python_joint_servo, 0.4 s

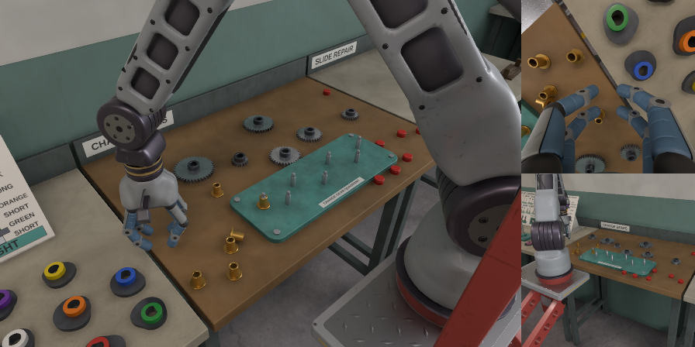R joints -37 31 114 1 35 -23, 663 307 76, 0 1 -100, 51 86 1, 25, tips 18 -21 147, 18 20 147, -18 20 147, -18 -20 147. Torso joints 450. Base. Camera 169 477 608, 60 -50 -62, -64 -76 0
arm.servo_j([-0.650, 0.544, 1.986, 0.014, 0.604, -0.401])
arm.gripper.move(0.025)
arm.move_thumb(0.018, -0.021, 0.147)
arm.move_index(0.018, 0.020, 0.147)
arm.move_middle(-0.018, 0.020, 0.147)
arm.move_ring(-0.018, -0.020, 0.147)
torso.move(0.450)
base.move(0.000, 0.000, 0.000)

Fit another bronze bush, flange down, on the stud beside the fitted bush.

arm.servo_j([-0.574, 0.423, 2.268, 0.018, 0.448, -0.356])
arm.move_thumb(0.018, -0.020, 0.147)
